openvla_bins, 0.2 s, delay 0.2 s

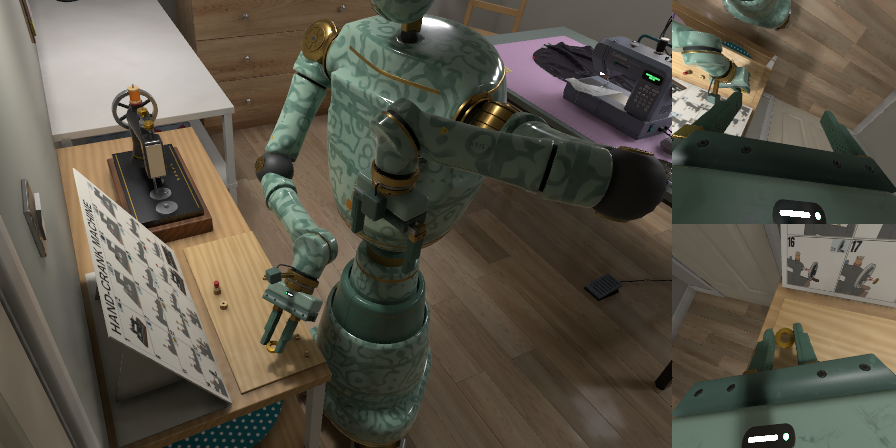R -128 242 1062, -41 91 -3, -83 -36 43, 26. L 75 33 850, -7 77 63, 63 52 -57, 110. Base. Camera 940, 7 -77 -63

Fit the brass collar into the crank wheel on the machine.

117 107 150 116 137 109 41 128 128 128 128 128 128 255 128 128 128
